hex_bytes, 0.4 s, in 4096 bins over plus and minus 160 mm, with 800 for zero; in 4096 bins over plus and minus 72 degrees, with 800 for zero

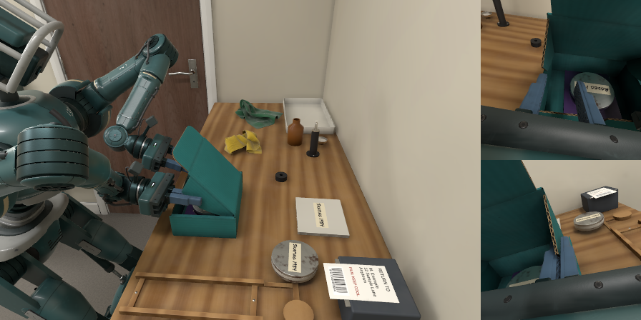R -111 431 557, 99 10 -14, -15 5 -99, 2. L -151 429 718, 93 37 -4, -9 12 -99, 40. Base. Camera 539, -1 50 86, 100 2 0

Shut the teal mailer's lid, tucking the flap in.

800800800800800800F7A9008FC6CD784727980A21800800800
